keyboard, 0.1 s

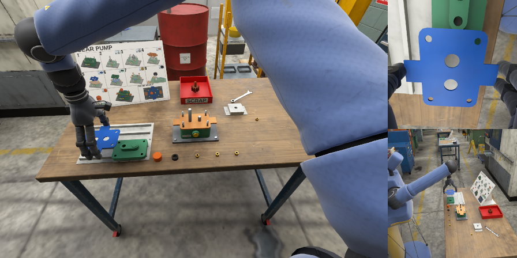R -348 492 447, -1 100 0, 7 0 -100, 135, tips 0 -81 177, 15 77 178, -15 77 178. Base. Head -12 45. Camera 587, 0 71 71, 100 0 0

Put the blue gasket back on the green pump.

> d24 r10 w8 x15
